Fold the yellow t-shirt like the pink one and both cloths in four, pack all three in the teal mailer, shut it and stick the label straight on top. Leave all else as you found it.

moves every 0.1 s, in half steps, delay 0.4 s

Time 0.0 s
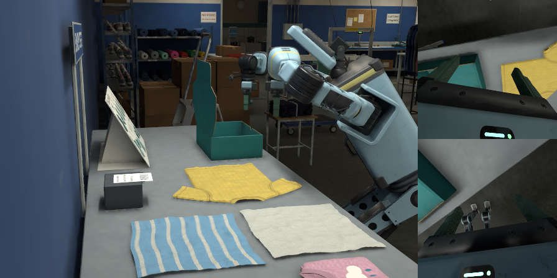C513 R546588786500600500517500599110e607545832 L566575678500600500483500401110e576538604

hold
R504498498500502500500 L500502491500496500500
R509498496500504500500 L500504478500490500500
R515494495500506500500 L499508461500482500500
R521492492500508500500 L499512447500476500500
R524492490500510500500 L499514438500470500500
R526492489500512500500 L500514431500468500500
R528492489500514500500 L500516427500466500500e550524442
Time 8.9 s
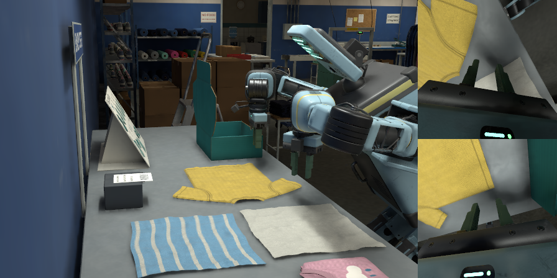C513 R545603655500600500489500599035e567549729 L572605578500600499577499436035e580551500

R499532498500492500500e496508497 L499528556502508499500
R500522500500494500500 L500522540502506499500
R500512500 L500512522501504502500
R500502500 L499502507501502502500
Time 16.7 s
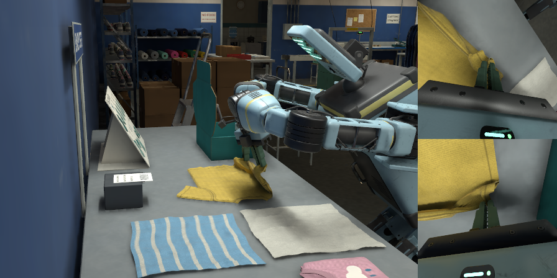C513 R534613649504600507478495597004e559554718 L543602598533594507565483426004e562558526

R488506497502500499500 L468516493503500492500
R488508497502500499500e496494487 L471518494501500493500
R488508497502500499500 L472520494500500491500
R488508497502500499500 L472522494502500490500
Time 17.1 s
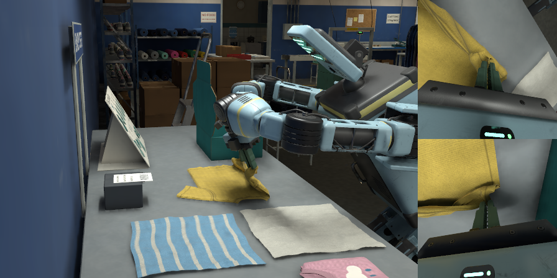C513 R530614648506599509477493597004e558555715 L536604596539592508564479426004e560560530

R490510498502500499500 L474524493502500490500
R490512498504500498500 L478528495502500490500
R490512498 L480530496502500490500
R493512499502500499500 L485528496503500492500
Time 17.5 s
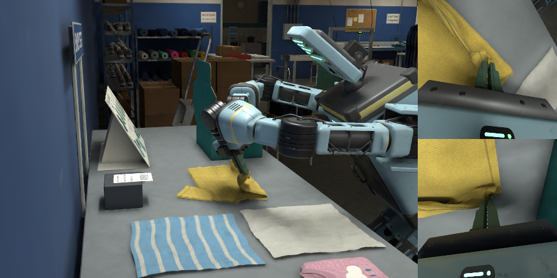C513 R528615648506599510477492597004e557554713 L529608594546588510562476425004e559564534

R497512499 L489526496501500493500
R497510499502500499500 L492522497501500493500
R497508499 L493518499
hold
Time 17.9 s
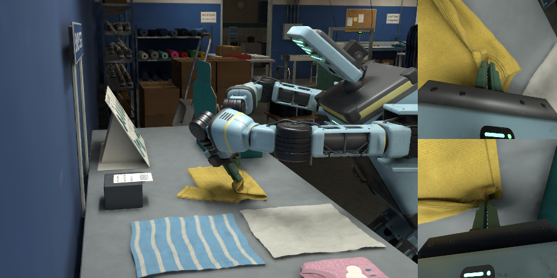C513 R526618648507599512477490597004e555555710 L524614593552584511560473425004e557568540

L500502500500500500500
hold
hold
hold
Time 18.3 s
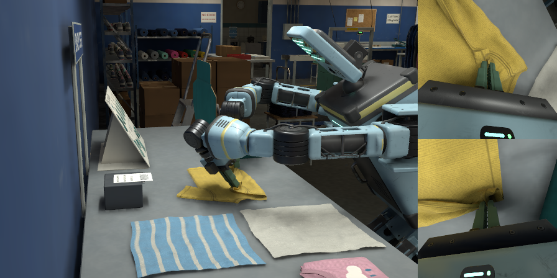C513 R525620647508599512477490597004e555557709 L523619593556582512559471424004e556572544

R501492502502498495500 L502494499500500496500e498490510
R504486503505498491500 L504486500502500490500e500486513
R506488504505500488500 L508484503504500489500e500490509
R509494505507500488500 L512490503503498488500e500496504
R510494506508498489500 L513494505501498488500e500496504
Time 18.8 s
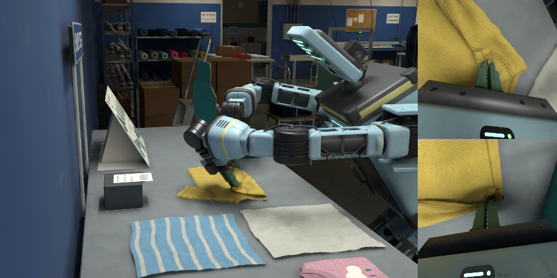C513 R525620647508599513477490597004e555557709 L523618593556582512559471424004e556572544

R511496508506498490500 L515500504502500490500e502498499
R512504507504500494500 L514506502e501500493
R512508507 L512510501e503498488
R507508505 L508510503
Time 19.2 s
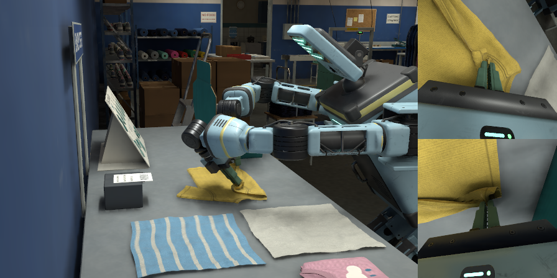C513 R527617648517597517475487596004e554556707 L525616593563576514557467424004e556570546

hold
R500500500
hold
hold
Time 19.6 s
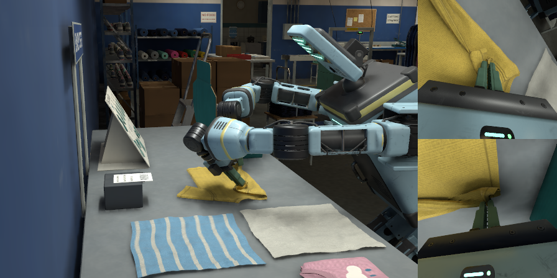C513 R529618650520596519475486596004e554556707 L528617594565574515555466424004e556569545

Re503482496
R502502499e505454487
R502502499499500498500e506444481
Re508442476
R500498500500500500500e509444473
R500500500e511446472
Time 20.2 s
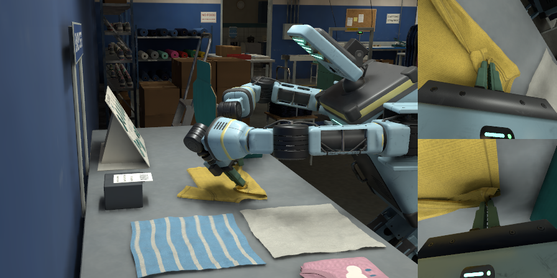C513 R529618650520596519475486596004e554555707 L528617594566574515555466424004e557569545

Re513446467
Re514450464
R502500499e515454462
R503502501e516456459
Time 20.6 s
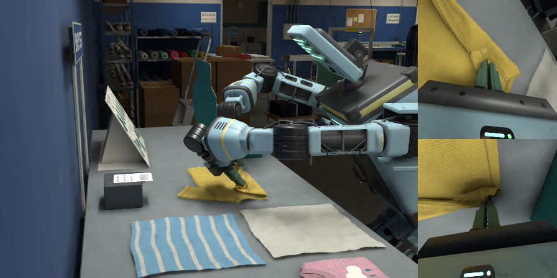C513 R529618650521596519475486596004e556542702 L528617594565574515555466424004e556569545

R501502502501500497500e516458455
Re512472465
R499500498500500500500
hold
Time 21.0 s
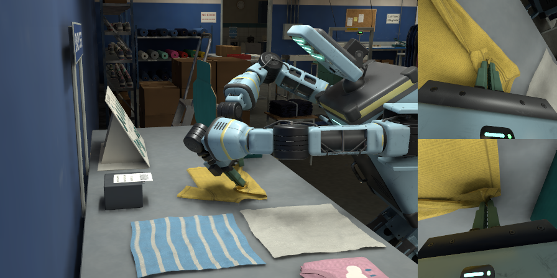C513 R529618650520596519475486596004e559531695 L528617594566574515555466424004e556569545

hold
hold
hold
R498500501501498497500 L499500498504498498500
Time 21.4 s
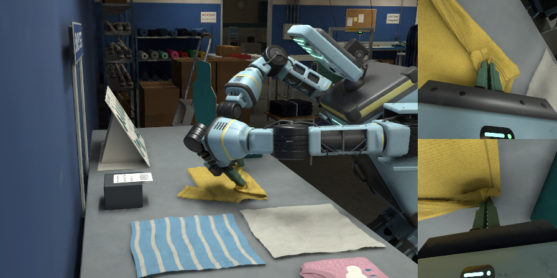C513 R529618650521596519475486596004e561525688 L528617594566574515555466424004e556569545

R496498502504496494500e490516498 L497500499507498496500
R495498498506494490500e483528497 L495500498510496497500
R493500499510494488500e479536494 L493498499513496496500
R491500500511494486500e480540490 L493498499515494495500
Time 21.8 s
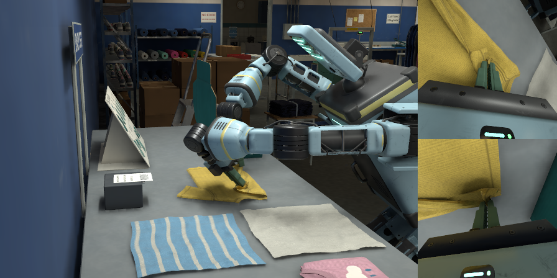C513 R529618650521596519474486596004e561525688 L528617594566574515555466424004e556569545

R493500499511492486500e480540487 L495500498514494493500
R493498499511492486500 L494498496517494494500
R490498498509492487500e485536483 L493498499517496494500
R490498498509492487500e484542486 L493498499515496495500
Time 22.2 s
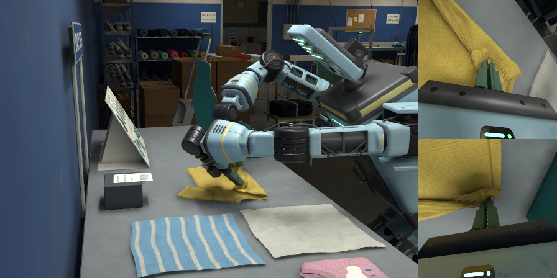C513 R528618650527593525469483594004e558530687 L527617594567570523557471423004e557571544

R491498500510494484500e486542480 L494496501515494495500
R493498499510494484500e489536472 L495498498515494495500
R492498497511492486500 L495498498516494492500
R491498500511492486500 L493496499516494492500
